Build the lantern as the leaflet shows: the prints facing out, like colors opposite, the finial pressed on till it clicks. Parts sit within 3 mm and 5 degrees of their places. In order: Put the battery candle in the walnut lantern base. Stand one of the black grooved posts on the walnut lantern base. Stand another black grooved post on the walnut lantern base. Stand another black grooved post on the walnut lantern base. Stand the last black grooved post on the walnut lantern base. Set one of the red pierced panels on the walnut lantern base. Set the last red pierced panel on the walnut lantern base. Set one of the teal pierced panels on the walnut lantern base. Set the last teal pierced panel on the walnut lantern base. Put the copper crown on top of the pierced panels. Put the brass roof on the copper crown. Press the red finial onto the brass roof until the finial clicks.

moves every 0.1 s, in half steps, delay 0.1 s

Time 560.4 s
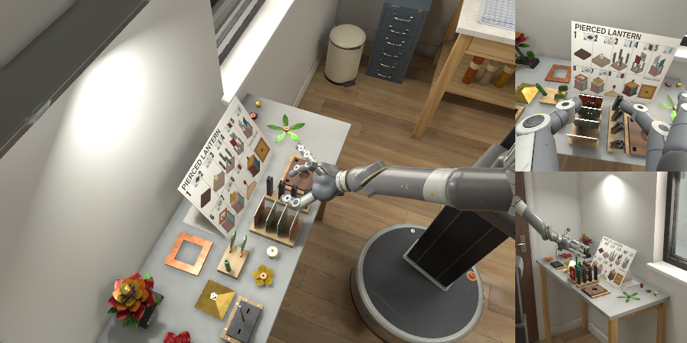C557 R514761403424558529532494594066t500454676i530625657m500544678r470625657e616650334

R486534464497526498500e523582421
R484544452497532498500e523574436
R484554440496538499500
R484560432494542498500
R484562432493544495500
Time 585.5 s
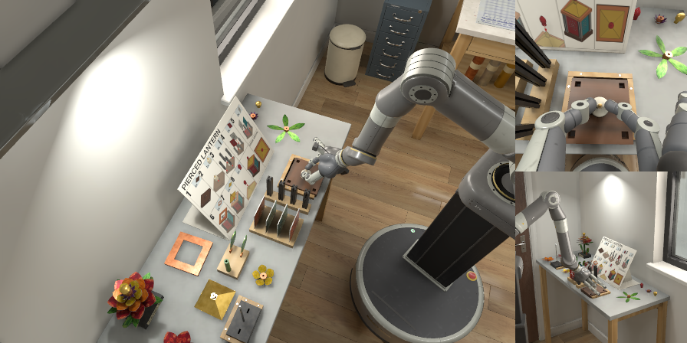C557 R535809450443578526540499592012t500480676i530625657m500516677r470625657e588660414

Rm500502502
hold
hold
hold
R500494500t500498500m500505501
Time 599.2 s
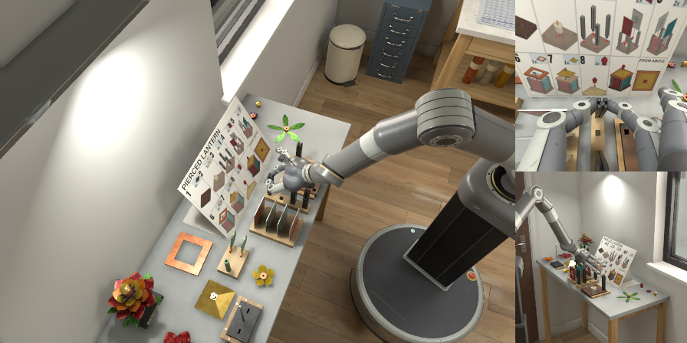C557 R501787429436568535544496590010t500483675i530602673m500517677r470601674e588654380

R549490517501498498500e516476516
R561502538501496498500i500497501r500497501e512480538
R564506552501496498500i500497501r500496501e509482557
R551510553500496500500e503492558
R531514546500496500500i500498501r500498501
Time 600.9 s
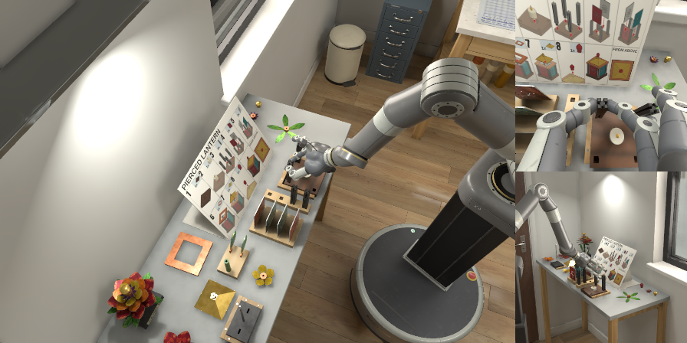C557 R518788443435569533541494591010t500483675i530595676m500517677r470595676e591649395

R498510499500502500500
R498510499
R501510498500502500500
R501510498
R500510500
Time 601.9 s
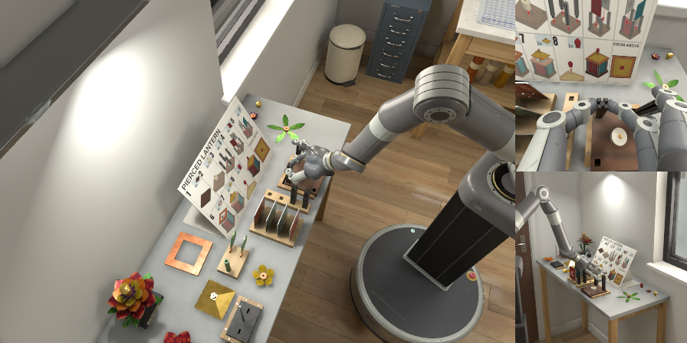C557 R518793443435568534542494591010t500483675i530595676m500517677r470595676e588653394

hold
hold
R500506500t500515494m500475489
R500504500t500499500m500499500
Rt500498500m500501500
Rt500497500m500502500
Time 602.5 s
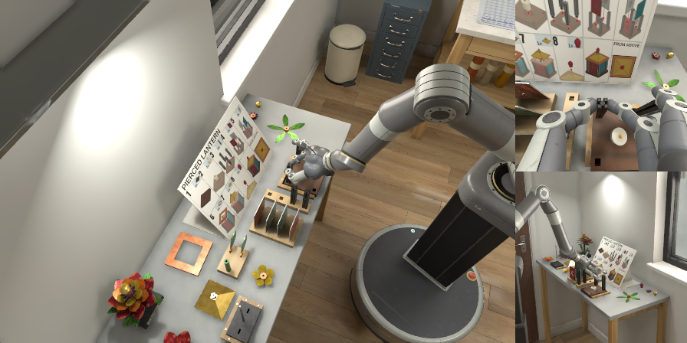C557 R518793443436569534542495591013t500482675i530595676m500518678r470595676e589653395

Rt500497500m500503500
Rt500493500i500509496m500506500r500509496
Rt500493500i500517491m500506500r500517491
Ri500523486m500504500r500520488
Ri500519487r500519487
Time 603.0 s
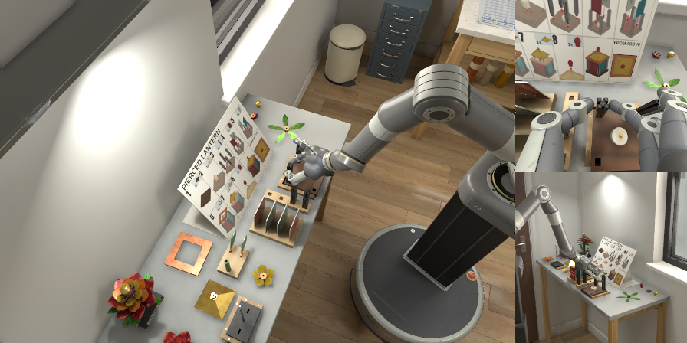C557 R518793443436569533542495591026t500475675i530606671m500525678r470606671e588653395

Rr500513490
Ri500508493r500509492
Rr500505495
R500498500t500495501m500505500
R500488500t500491501i500504496m500509500r500502498
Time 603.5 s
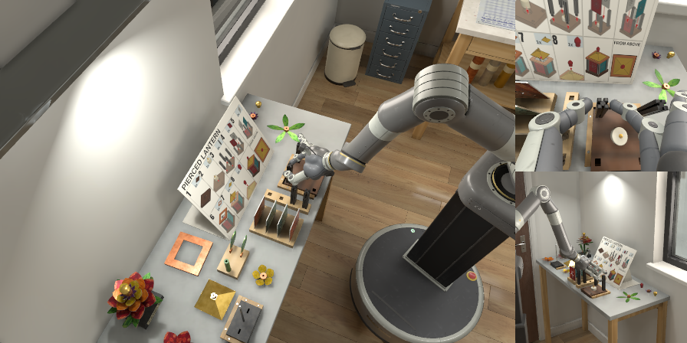C557 R518793443436569533542495591029t500473675i530622660m500525678r470623658e588653395

R500476500
R502462497t500494500r500501500
R504454491
R507462473
R510478454
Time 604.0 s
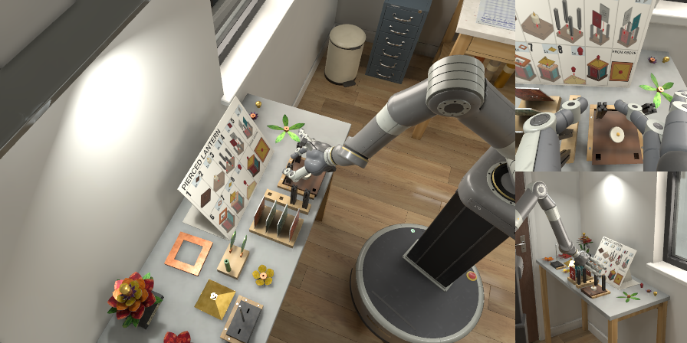C557 R518784441436569533542495591046t500464676i530622660m500534678r470626656e593647394

R514486434499502502500
R515488423
R512496430502502501500
R505508447
R499518470
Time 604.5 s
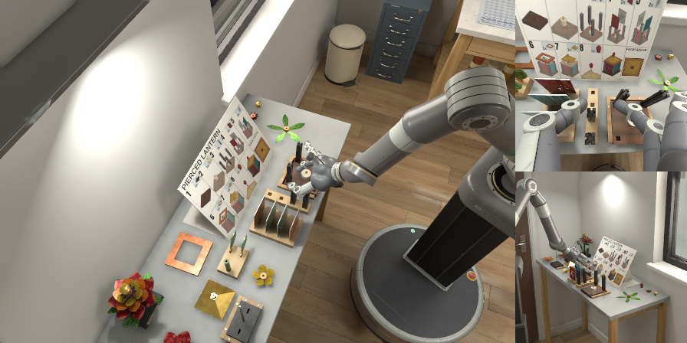C557 R522781423435568534543495590047t500464676i530622660m500534678r470625657e598643380

R496520488
R498512496499500502500
hold
hold
hold
hold
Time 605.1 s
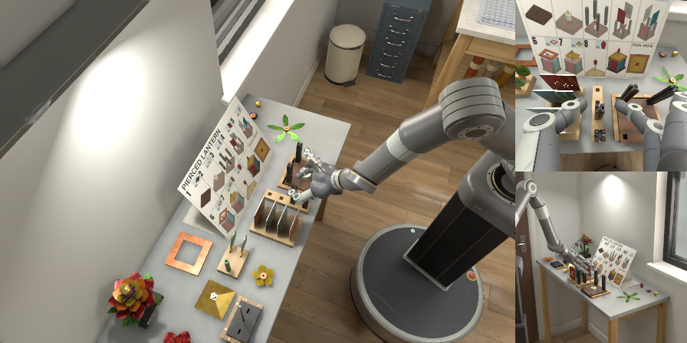C557 R521785420435568534543496590047t500464676i530622660m500534678r470625657e596645377

R501508498t500505500i500503497m500495500
R501516498500502500500
R500524497t500505500m500495500
R500530497t500505500m500495500e480526491
R502528501t500505500m500495500e483524493
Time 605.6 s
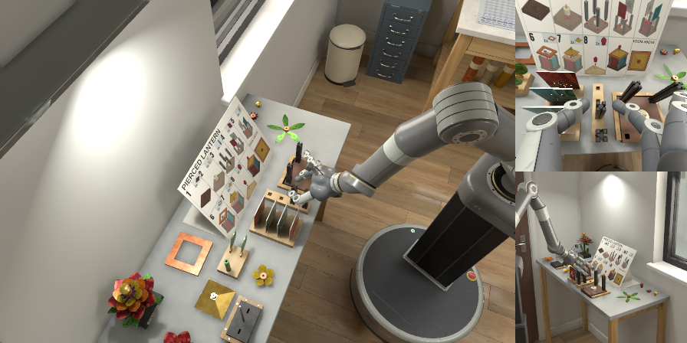C557 R521789420435568535544496590038t500468676i530621660m500529678r470625657e594648376

R502518501t500505500m500495500
R500506500t500505500m500495500
Rt500505500m500495500
Rt500505500m500495500
Rt500505500m500495500
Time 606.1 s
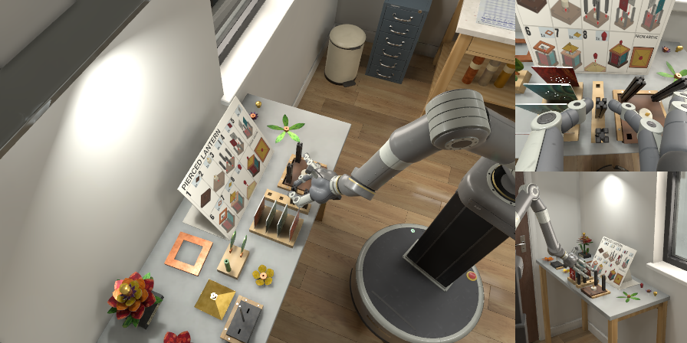C557 R521792420435568535544496590023t500475676i530621661m500522678r470625657e591652376

Rt500505500m500495500
R500500500t500505500m500495500
Rt500505500m500495500
Rt500506498i500503497m500491497r500499501
Rt500517493i500500499m500473487r500496503
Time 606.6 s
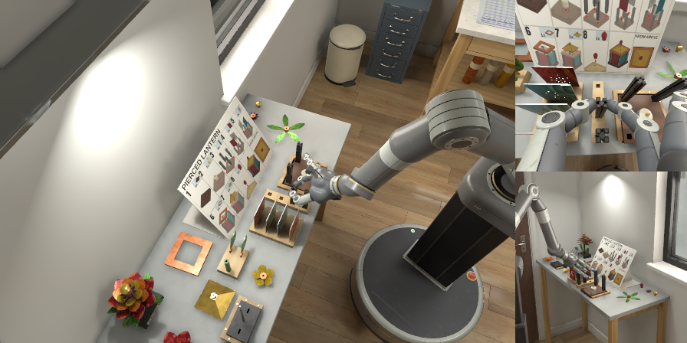C557 R521792420435568535544496590014t500480676i530621661m500518679r470625657e591652376

Rt500527486i500497503m500458475r500493506
Rt500529484i500494505m500456472r500492507
Rt500530484i500494505m500455472r500492506
Ri500493505r500492506
Ri500494504r500492506
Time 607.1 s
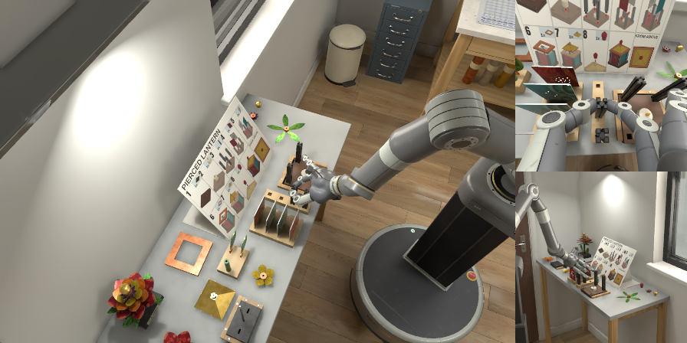C557 R521792420435568535544496590010t500482675i530613666m500516678r470615665e591652376

Ri500496503r500492505
R500492500i500495503r500493505
R502482501r500497502
R507472505i500498501r500497502
R516466511i500498501r500501499
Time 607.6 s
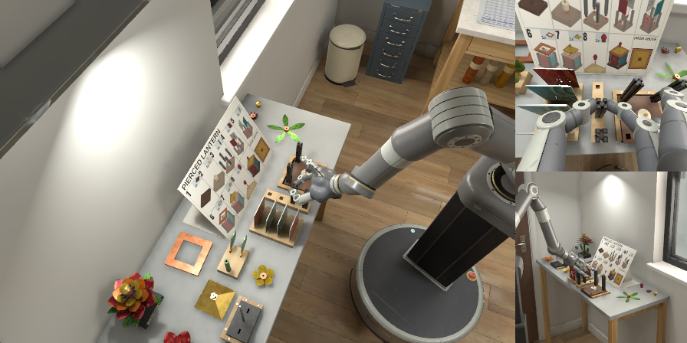C557 R522790420435568535544496590010t500482675i530605672m500516678r470607671e592650376

R530468526i500497502
R542472541
R553484547500498500500
R559496544
R556510532500498500500t500529485i500501499
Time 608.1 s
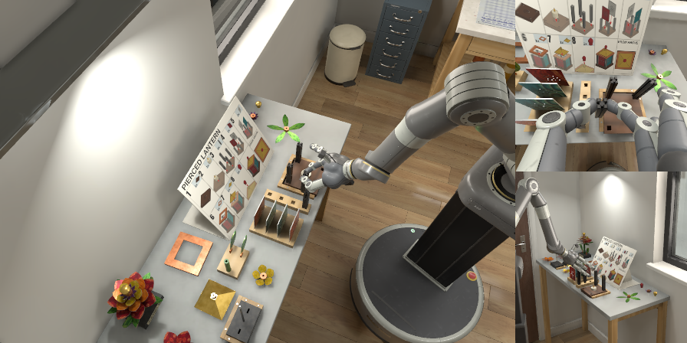C557 R533783429435568534543496590010t500482675i530603673m500516678r470603674e598642383

R546520518
R529524508
R514520505i500498501
hold
R500502500
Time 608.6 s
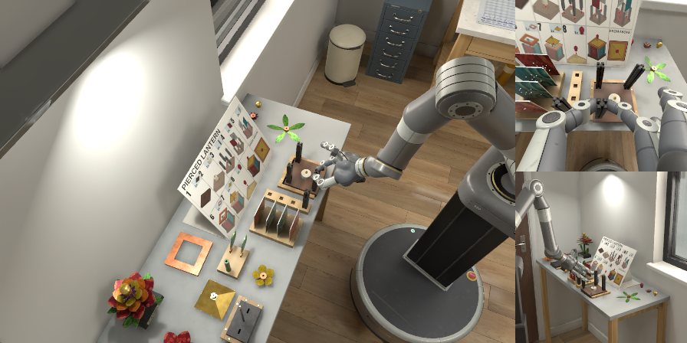C557 R541788433435568534542496590010t500482675i530603673m500516678r470603674e596644390

Ri500497501
hold
hold
R500500500501500498500i500497501
R500500500501502498500i500496502
R498502499501504498500
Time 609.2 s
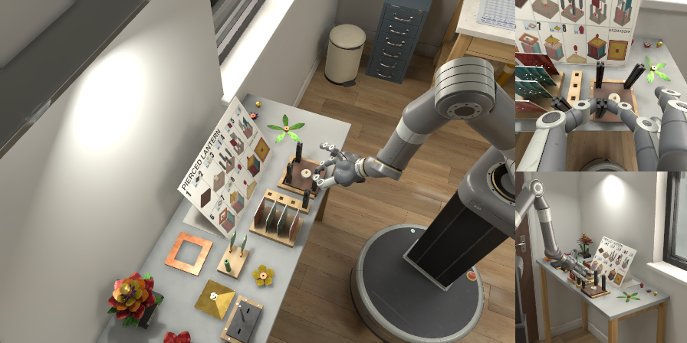C557 R541788433435568534542495590010t500482675i530598675m500516678r470603674e596644389

R500508500
R500512500
R500512500
R500510500
R500510500
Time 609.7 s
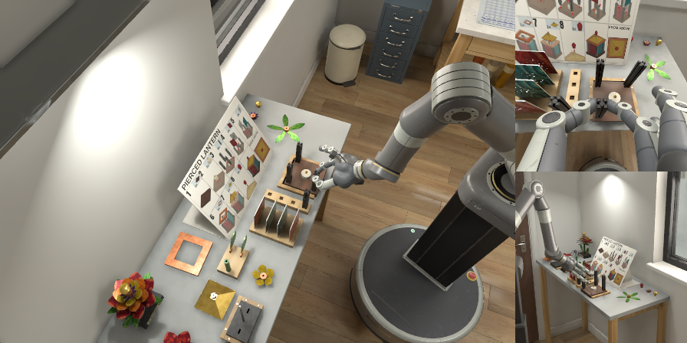C557 R541790433436569535544495590010t500482675i530595676m500516678r470603674e594646388

R500510500
R500510500
R500510500
hold
hold
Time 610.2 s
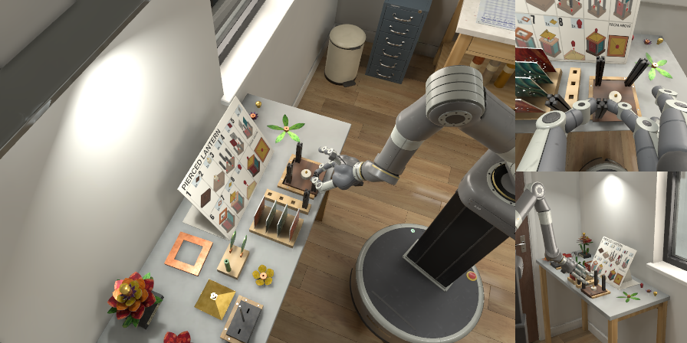C557 R541792433436568536544495590010t500483675i530595676m500516678r470603674e592649388

R497500500500500500500
hold
hold
hold
hold
hold
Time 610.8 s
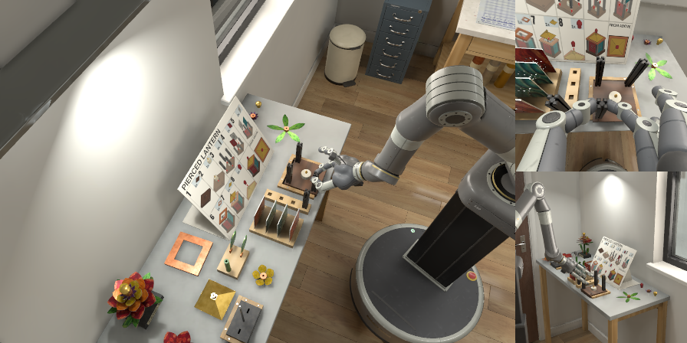C557 R541792433436568536544494590010t500483675i530595676m500516678r470603674e592649388

R500500500t500515494m500475489r500503498
R500498500t500499500m500499500r500501500
Rt500498500m500501500
Rt500498500m500502500
Rt500497499m500503499
Rt500493500i500508496m500507500r500506496
Rt500492500i500517491m500507500r500513491
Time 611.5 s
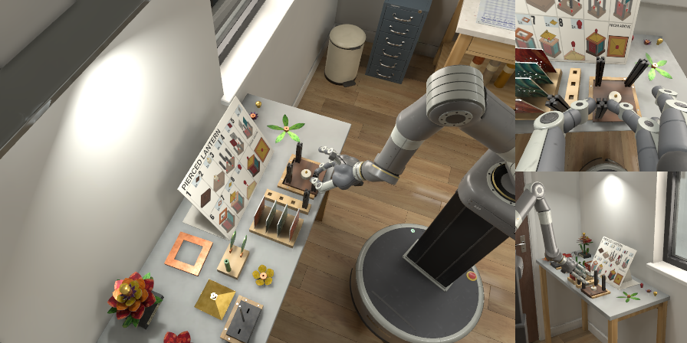C557 R541792433436568536544494590018t500479675i530595676m500520678r470603673e592648388

Rt500495501i500517490m500505500r500513491
Ri500516490r500512491
Ri500512491r500510491
Ri500512491r500508493
hold
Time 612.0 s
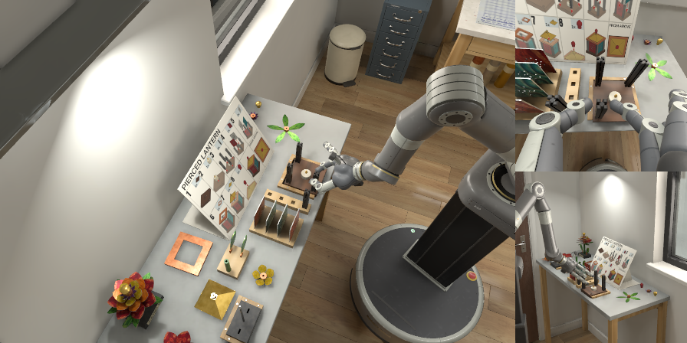C557 R541792433436568536544495590029t500473676i530618663m500526678r470620661e592648388

R500498500t500495500i500505496m500504500
R500490500t500491500i500502498m500508500
R500478500m500508500r500501499
R494464501
R487454501
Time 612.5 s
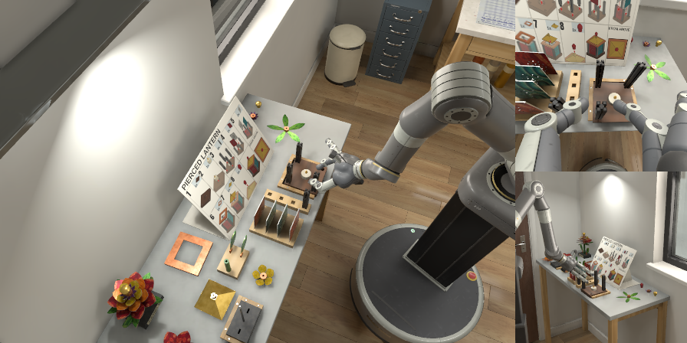C557 R541789433436568536544495590044t500465676i530624657m500533678r470624657e594646388

R478458490
R473468472
R472482449500498500500
R474492433499498502500
R483506437
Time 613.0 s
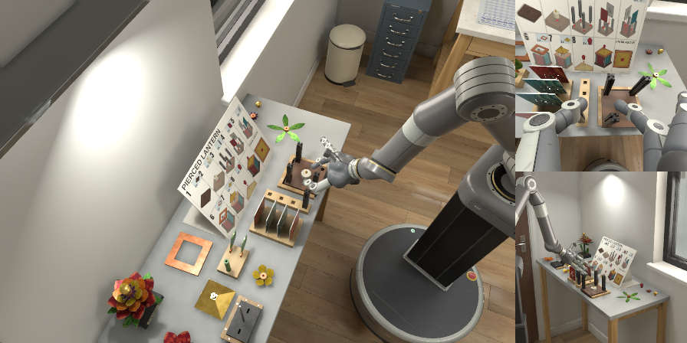C557 R534780425436568535543495590047t500464676i530625657m500534678r470625657e602639383

R491516450
R495522469
R498520486
R500512497
hold
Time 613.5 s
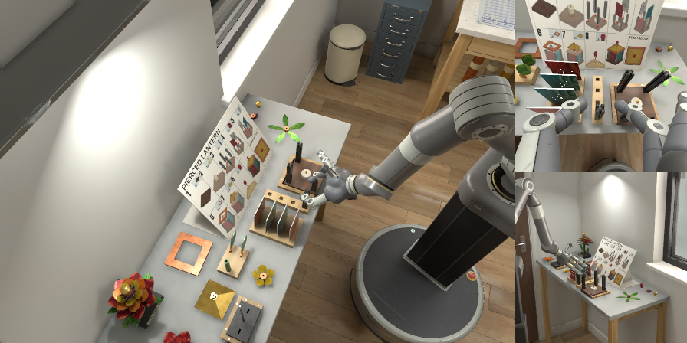C557 R532784416435568535543495590047t500464676i530625657m500534678r470625657e599642375

hold
hold
hold
R501508498t500505500m500495500
R501516498500502500500
R501524498t500505500
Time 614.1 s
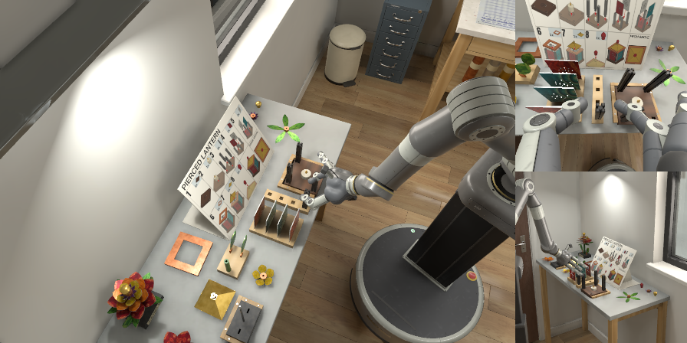C557 R532786416436568535543495590043t500465676i530625657m500532678r470625657e599643375

R501530498t500505500m500495500
R502526501t500505500m500495500
R500516500t500505500
R500508500t500505500m500495500
Rt500505500m500496500
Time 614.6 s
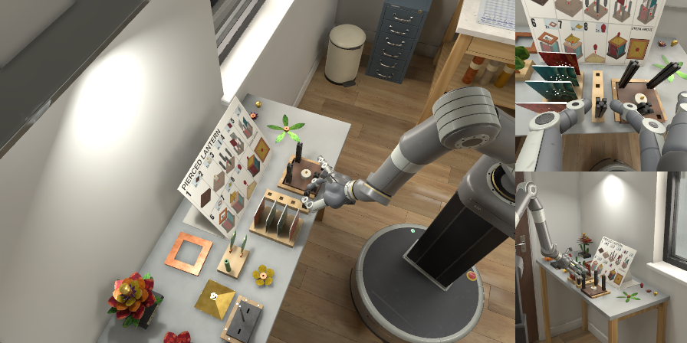C557 R532792416436568535544495590029t500472676i530625657m500525678r470625657e594649374

R500500500t500505500m500496500
Rt500505500m500495500
Rt500505500
Rt500505500m500495500
Rt500505500m500495500
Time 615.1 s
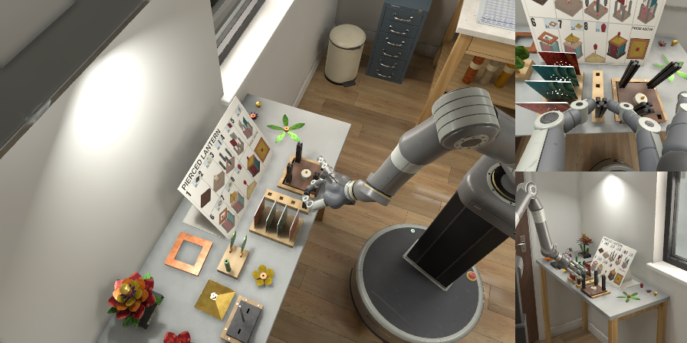C557 R532792416436568535544495590017t500479676i530625657m500519678r470625657e593649374

Rt500501500m500499500
Rt500511495i500496503m500482492r500496503
Rt500522489i500493506m500466482r500493506
Rt500530483i500493506m500456472r500493506
Rt500529485i500492506m500457474r500492506
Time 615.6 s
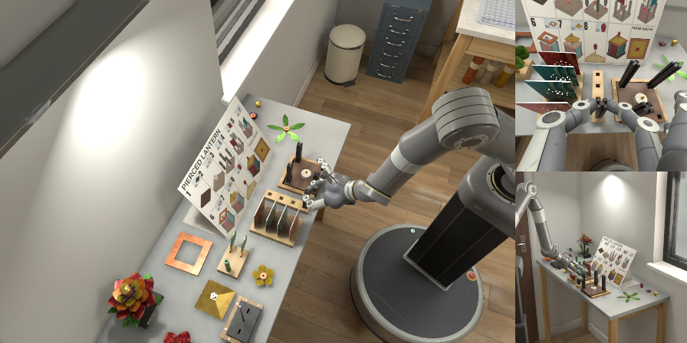C557 R532792416436568535544495590011t500482675i530620661m500517677r470620660e593649374

Ri500492506m500456473r500492506
Ri500492506r500492506
R500498500i500492505r500492505
R500490500i500492505r500492505
R500478500i500492505r500492505
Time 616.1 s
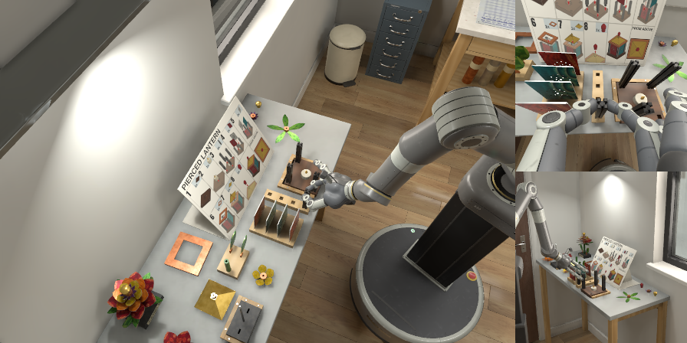C557 R532792416436568535544495590010t500483675i530608669m500517677r470609669e593649374

R502464501i500492505r500492505
R503458507i500493504r500492504
R500466524
R496476548r500495502
R493478573
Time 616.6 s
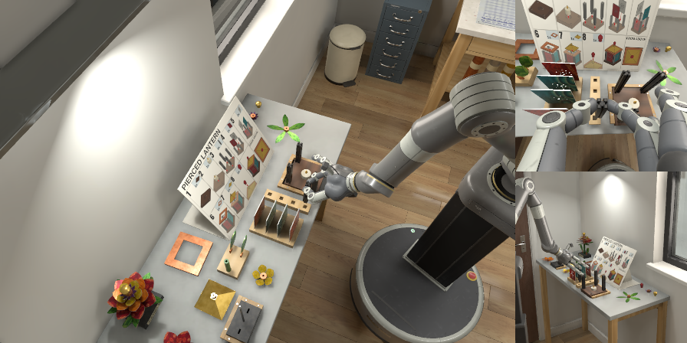C557 R532783419436568535544495590010t500483675i530599675m500517677r470598675e600642376

R494476589i500499500r500497501
R512478594
R531480592500498500500i500498500
R553488581i500497501e520486563
R568496570
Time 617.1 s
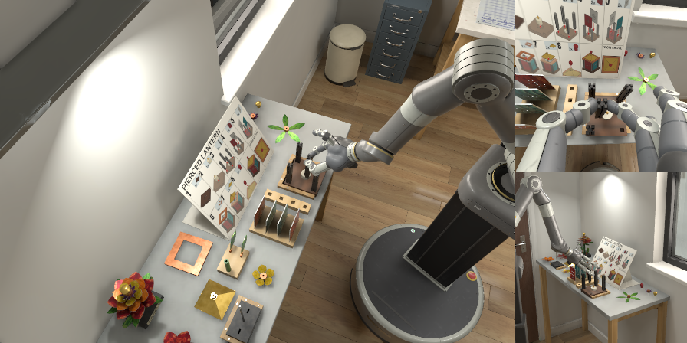C557 R536777443436568535543495590010t500483675i530597675m500517677r470594676e603637394

R565504553500498500500
R555512541
R535532527
R519546515
R507542507
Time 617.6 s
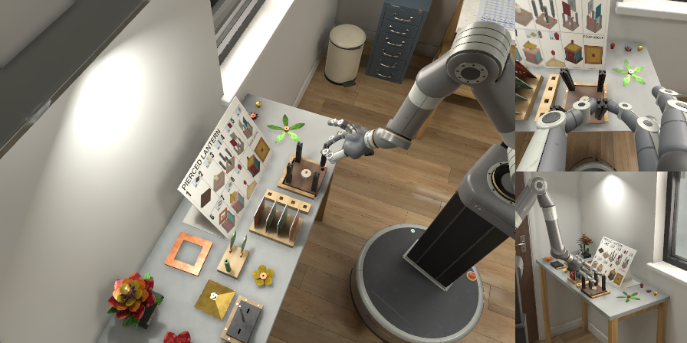C557 R550782455435568534542495591010t500483675i530595676m500517677r470594676e604638407

R503528502
R502512501
hold
R500500500
hold
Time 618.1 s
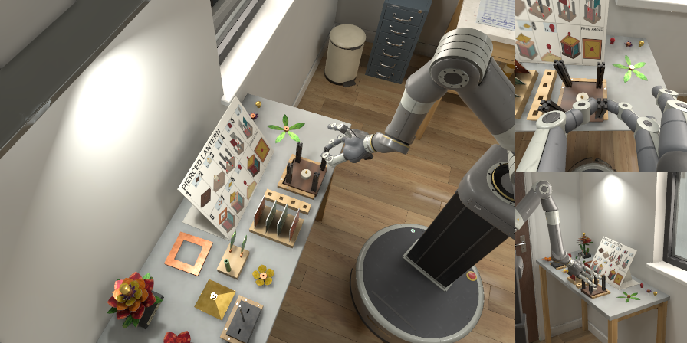C557 R551787456435568534542495590010t500483675i530595676m500517677r470594676e599644410

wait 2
R500500500
R500506500503502500500
R500510500
R500512500500502500500
R500512500
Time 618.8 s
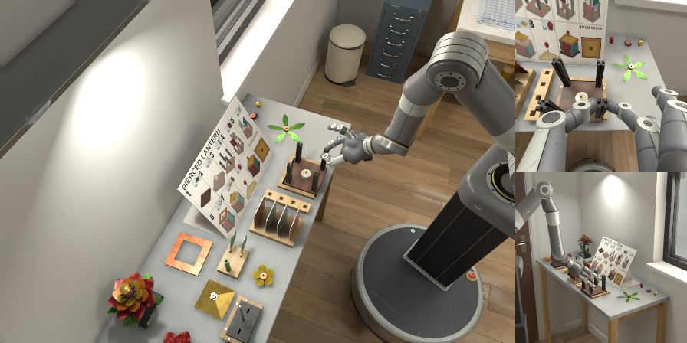C557 R551789456436568535543494590010t500483675i530595676m500517677r470594676e598645410

R501510498
R501510498
R501510498
R500512500
R500508500
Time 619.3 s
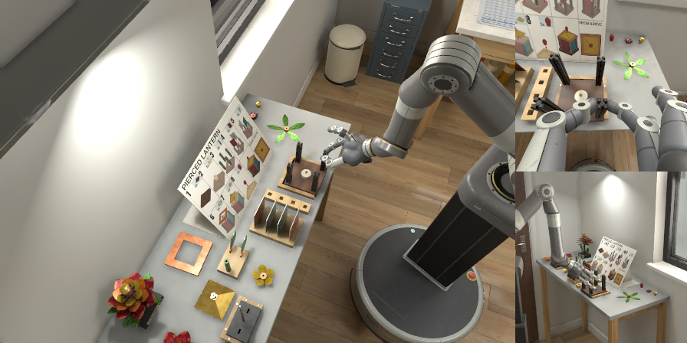C557 R551792456436568536544494590010t500483675i530595676m500517677r470594676e595648410

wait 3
Rt500515494m500476489
R500502500t500500501m500499500
Rt500498500m500501500
R500502500t500497500m500502500
Rt500497499m500503499
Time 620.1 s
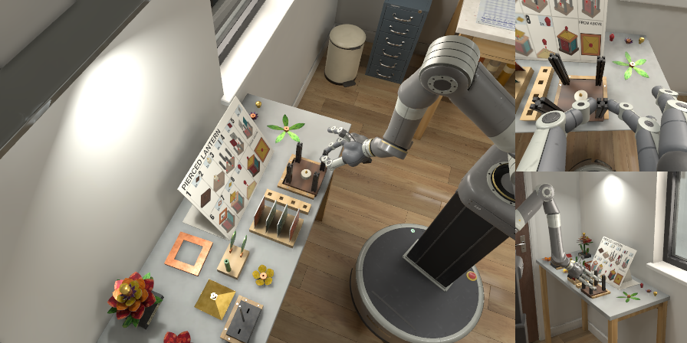C557 R551792456436568536544494590015t500481675i530595676m500519678r470594676e595649411

Rt500494500i500509496m500505500r500509496
Rt500493500i500519490m500506500r500516491
Rt500494501i500523486m500504501r500522488
R500498500t500495501i500519487m500503501r500519487
R500488500r500514489
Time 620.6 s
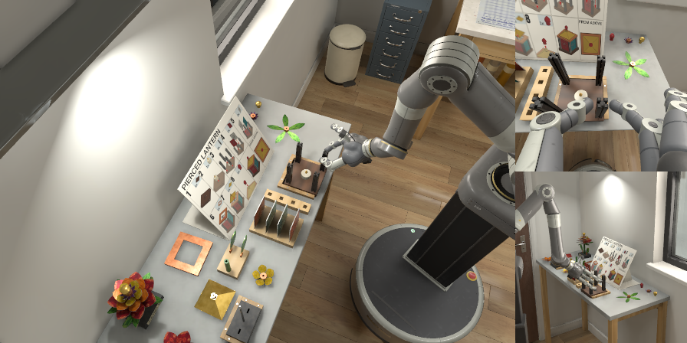C557 R551792456436568536544494590028t500474675i530614666m500525678r470613666e595649411

R501476498i500507494
R500462497i500504496r500503498e524466480
R493454493501498498500
R479466485502488494500i500504496r500504497
R463484479500478490500i500503497r500506495
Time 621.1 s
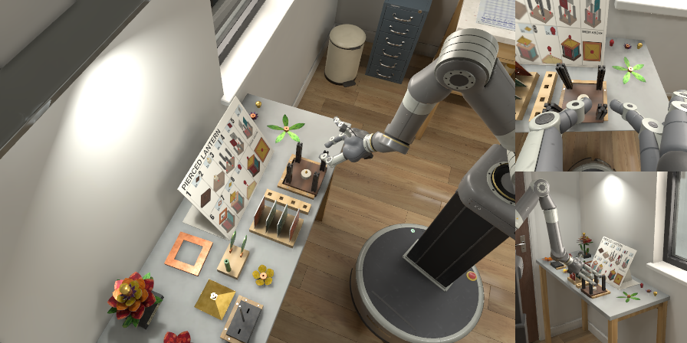C557 R550784455436569535542494590031t500472676i530620661m500526678r470619662e600642407

R447494475500470483500
R435498467499462477500
R436498465500460478500i500503497
R443498470499464480500i500503497e522496549
R449498472498466482500e525500566
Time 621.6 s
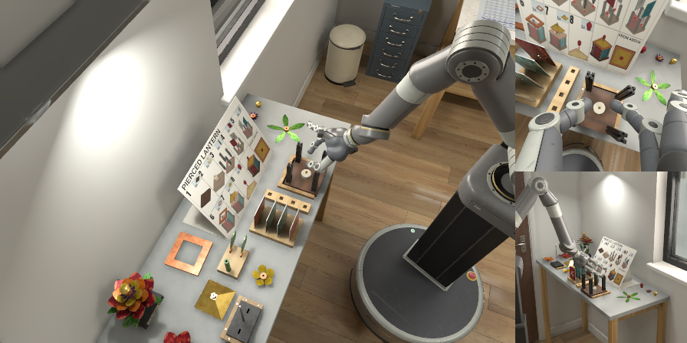C557 R534783446441579515510489599031t500472676i530619662m500526678r470625657e605638408

R460498477500472486500i500506494e523504565
R470500477501476488500e522508567
R472500473501478488500e525514579
R473500476501478488500e529524591
R474498474502474490500e530534594
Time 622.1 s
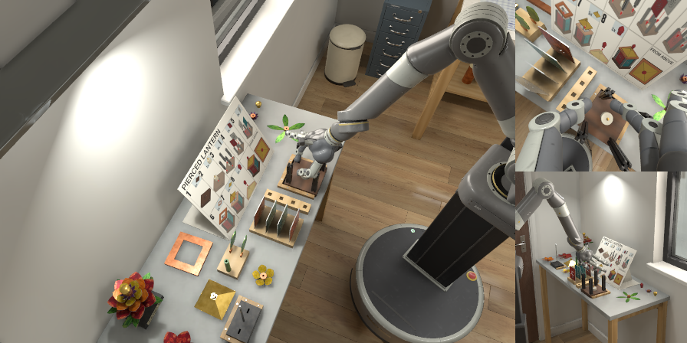C557 R524783439450587503484488598031t500472676i530619662m500526678r470625657e611639426

R476498468504472488500e524540585
R475498463504472488500e511544568
R477500450506466485500e495542545
R481500436511460481500e480540522
R489502424514456480500e468528497
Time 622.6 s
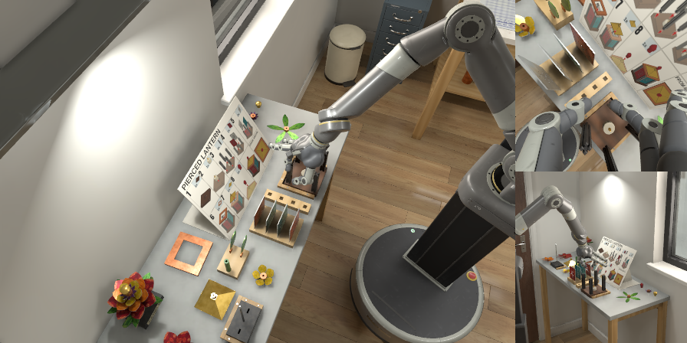C557 R518783428463593495455487588031t500472676i530619662m500526678r470625657e615649445

R499502418515454481500e460516477
R507502417518454481500e458508463
R511502418518456481500
R512502420517458483500
R511502425516460484500
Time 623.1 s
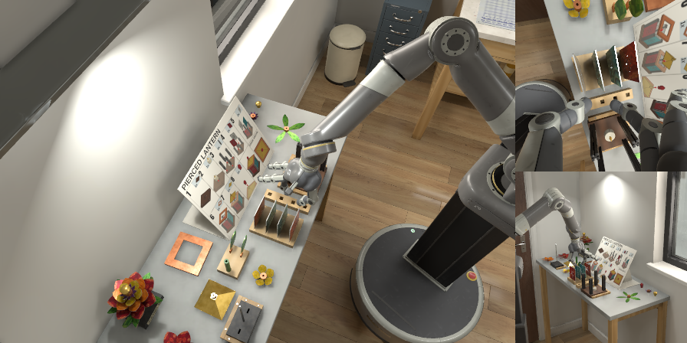C557 R519783406482598498420487558031t500472676i530619662m500526678r470625657e604654438

R511506439514470488500
R507510459510480492500
R503518478505488496500
R501522491
R500516497
